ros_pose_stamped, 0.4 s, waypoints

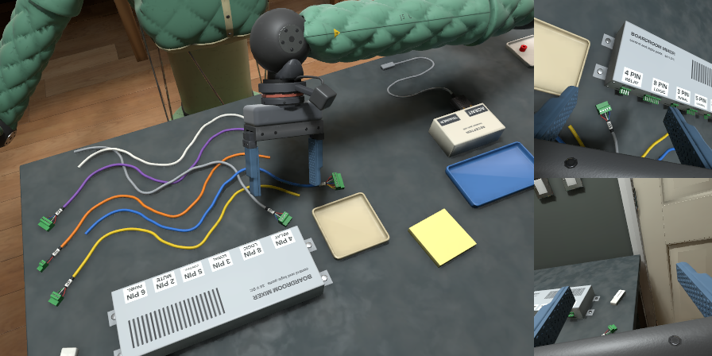R 675 -460 206, 96 26 -7, 26 -97 1, 110. L 737 34 102, 64 -15 -75, 11 -95 28, 93. Camera 1083 -63 644, -55 11 -83, 25 97 -4
right_pose: {position: {x: 0.6749, y: -0.4598, z: 0.2064}, orientation: {x: -0.726, y: -0.098, z: -0.675, w: 0.087}}
right_gripper: {position: 0.1100}
left_pose: {position: {x: 0.7371, y: 0.0339, z: 0.1019}, orientation: {x: 0.931, y: 0.098, z: 0.332, w: 0.117}}
left_gripper: {position: 0.0930}

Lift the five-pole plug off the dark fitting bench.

right_pose: {position: {x: 0.6748, y: -0.4598, z: 0.2070}, orientation: {x: -0.725, y: -0.097, z: -0.676, w: 0.086}}
left_pose: {position: {x: 0.7238, y: -0.0004, z: 0.0718}, orientation: {x: 0.929, y: 0.267, z: 0.253, w: -0.030}}
